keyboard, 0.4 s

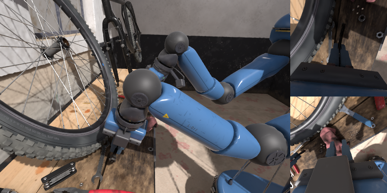R 3 253 561, -44 89 12, 44 10 89, 20. L -70 317 354, -30 91 28, 94 33 -6, 7. Camera 373, 1 41 91, 100 -3 0

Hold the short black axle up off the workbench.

L> d9 r8 s5 i15 q2 j2 x7
